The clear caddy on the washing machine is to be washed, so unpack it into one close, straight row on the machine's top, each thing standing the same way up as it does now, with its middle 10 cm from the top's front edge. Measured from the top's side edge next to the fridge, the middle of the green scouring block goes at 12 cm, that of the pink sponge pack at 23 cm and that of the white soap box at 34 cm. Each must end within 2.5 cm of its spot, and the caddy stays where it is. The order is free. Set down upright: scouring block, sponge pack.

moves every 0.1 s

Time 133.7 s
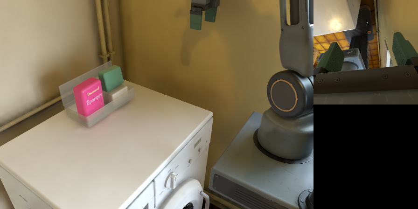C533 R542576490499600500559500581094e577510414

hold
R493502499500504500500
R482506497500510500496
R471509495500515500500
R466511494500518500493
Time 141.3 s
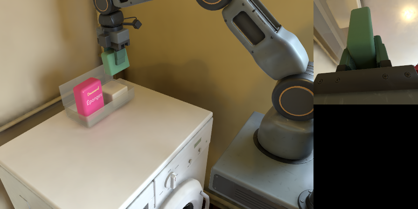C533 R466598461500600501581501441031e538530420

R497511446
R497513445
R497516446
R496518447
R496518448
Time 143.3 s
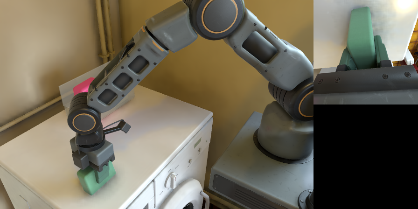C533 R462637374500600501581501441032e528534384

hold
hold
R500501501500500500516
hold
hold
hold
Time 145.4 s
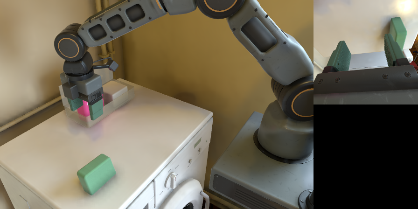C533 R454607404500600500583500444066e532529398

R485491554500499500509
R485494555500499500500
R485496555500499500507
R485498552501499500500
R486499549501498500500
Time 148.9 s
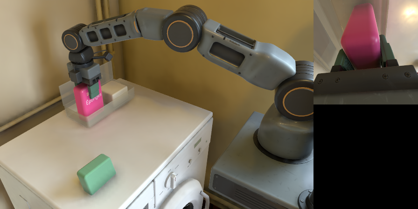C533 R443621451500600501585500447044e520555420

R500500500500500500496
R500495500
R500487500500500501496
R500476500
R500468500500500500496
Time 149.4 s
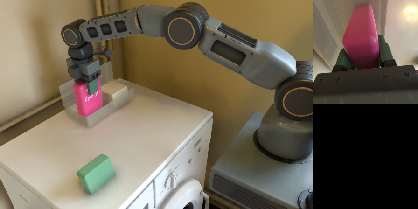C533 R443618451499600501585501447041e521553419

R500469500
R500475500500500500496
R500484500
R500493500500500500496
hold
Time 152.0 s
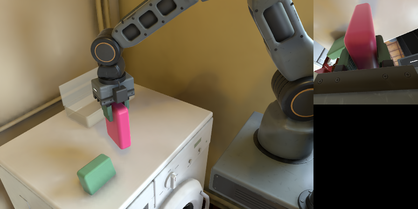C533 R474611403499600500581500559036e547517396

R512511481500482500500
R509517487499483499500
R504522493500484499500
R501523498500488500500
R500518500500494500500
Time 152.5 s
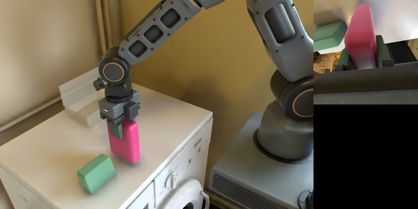C533 R478620397500600500560500580036e545518394

R501511500
hold
R501502500500500500500
hold
hold
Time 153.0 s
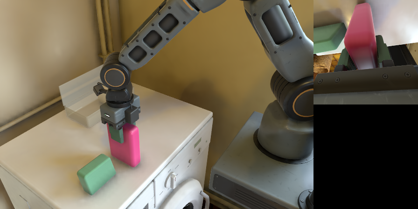C533 R478622397499600500559500581036e544519394

R500501500500500500529
hold
hold
hold
hold
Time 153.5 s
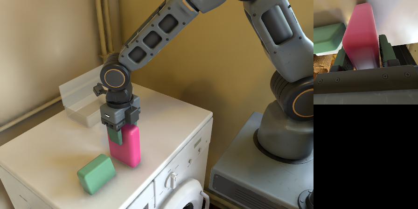C533 R478623397499600500559500581052e544519394

hold
hold
hold
hold
hold
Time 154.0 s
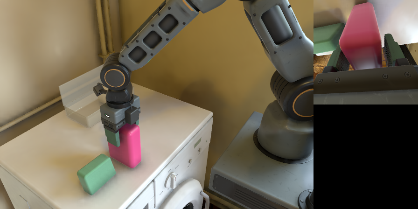C533 R478623397499600500559500581065e544519394

R500489500500500500516
R500477501
R500464504
R498460510
R494469526
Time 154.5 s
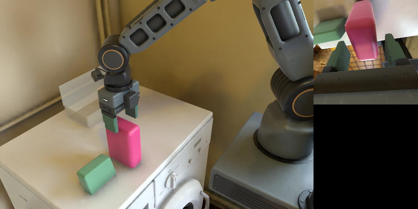C533 R478610399499600500559501581072e550515395

R492485541
R490496550
R489500552
R490503552
R490506552
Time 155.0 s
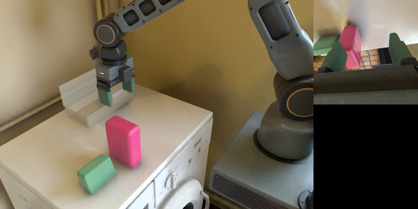C533 R472606423499600500559501581081e546518404

R490509551
R490512551500500500505
R490514550
R490516549501500500509
R490518548
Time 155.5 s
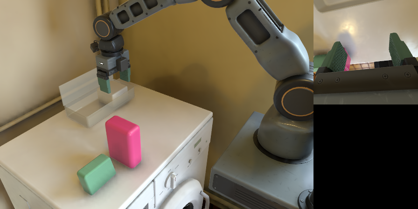C533 R467612449500600499559501581086e537529416

R490519547501501500506
R490519545
R491518541
R494514532
R496509521
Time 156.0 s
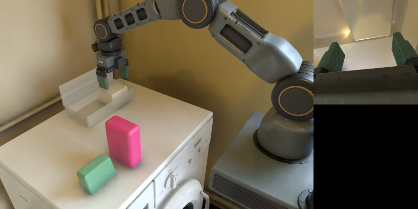C533 R462621471500600500559500580092e530544429

R497504511
hold
hold
hold
R499509500
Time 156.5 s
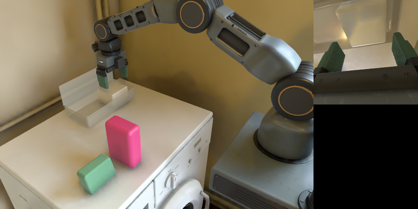C533 R461622474499600500560500580092e530547430

R497518502
R495526503
R495527504
R496526503
R497523503
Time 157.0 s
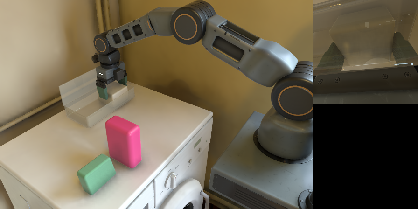C533 R459636476500600500560500580092e526555432

R497519502
R498515501
R499508501
hold
R500500500
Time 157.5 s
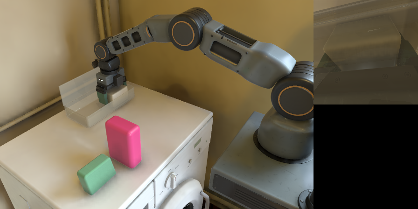C533 R459641476499600500560500580092e525560433

R500500500499500500496
hold
R500500500500500500496
R500500500500500500496
hold
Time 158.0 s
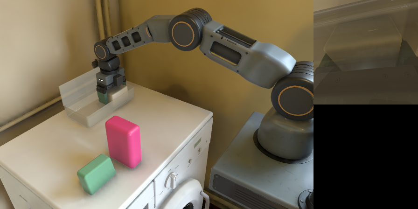C533 R458641476500600500559501580088e525560433

R500500500500500500496
hold
R500500500500500500496
R500500500500500500496
hold
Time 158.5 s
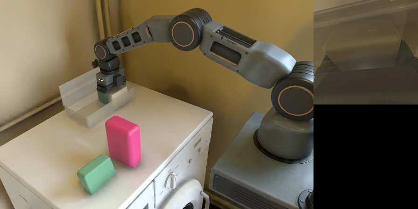C533 R458641476499600500559501580085e525560433

R500500500500500500496
hold
hold
R500491500
R500480500
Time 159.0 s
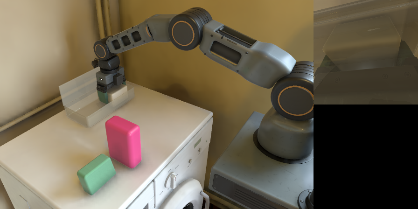C533 R458639476500600500559501580085e525560433

R500469500
R500466500
R500470500
R500479500
R500489500
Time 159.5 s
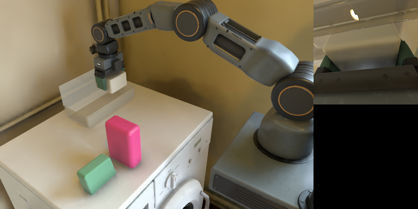C533 R458625476499600500559501580085e527553432

hold
hold
hold
R506499491
R512499481
R519499469
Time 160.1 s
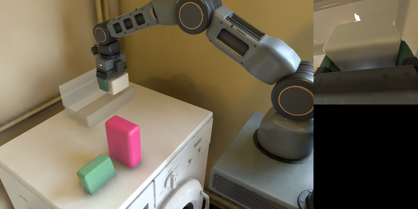C533 R462625471499600500560501580085e529548430

R523500462
R527500457
R527501456
R528503456
R527504456
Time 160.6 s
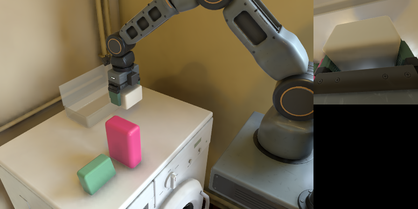C533 R474626451499600500560500580085e538529418

R527505456
R527506456
R527507456
R527508457500499500500
R524514461
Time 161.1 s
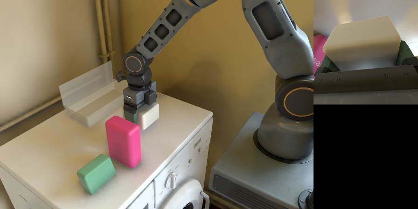C533 R490630426499600501559500581085e545520408

R521520467
R512524480
R504523493
R500519500
R500513501
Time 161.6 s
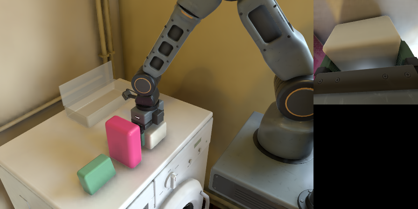C533 R494641419500600500559500581085e542522406

R500506500
hold
hold
R500501500500500500510
hold
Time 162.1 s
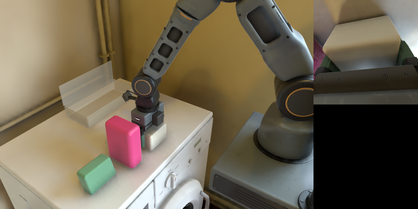C533 R494642419499600500559500581085e541522406

hold
hold
hold
hold
hold
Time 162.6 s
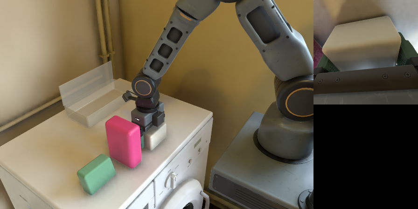C533 R494642419499600500559500581094e541523406

hold
R500488500
R500474500
R501458500
R504450498
R509447494
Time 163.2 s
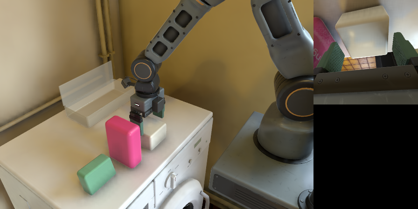C533 R495627419499600500559500581094e551515403

R515448489
R518450487
R518455487
R515465489
R510476492
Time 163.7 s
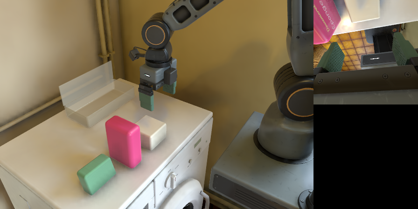C533 R503603413499600500559501581094e573507396

R505488496
R502496499
hold
hold
hold
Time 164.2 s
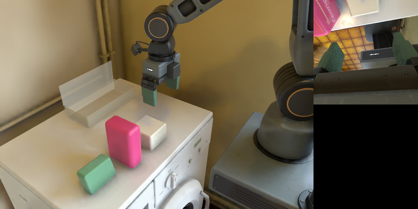C533 R504599412499600500559500581094e576507395

hold
hold
hold
hold
hold
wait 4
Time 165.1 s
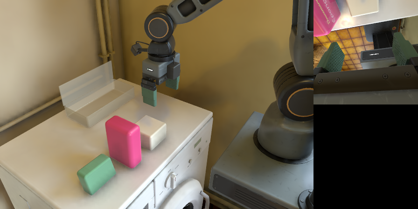C533 R504599412499600500559500581094e576507395

hold
hold
hold
hold
hold
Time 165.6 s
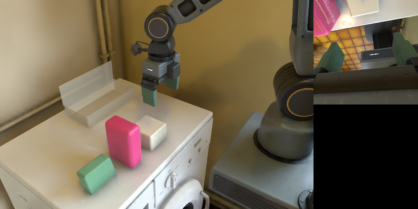C533 R504599412499600500559500581094e576507395

done
